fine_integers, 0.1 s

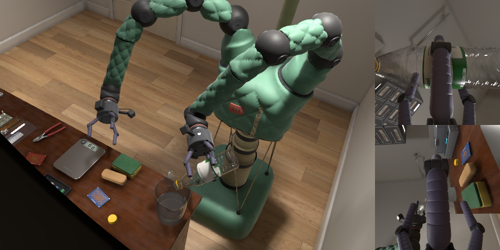R 590 -402 128, 83 56 -9, 22 -46 -86, 102. L 616 16 256, 81 59 0, -58 79 17, 82. Camera 1156 185 1034, -63 -29 -72, -49 87 8
58959,-40203,12829,-17417,4025,-11203,10193,61618,1640,25647,-3668,15626,6285,8223

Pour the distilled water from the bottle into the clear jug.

58960,-40202,12835,-17417,4026,-11204,10200,61619,1641,25650,-3668,15625,6285,7308
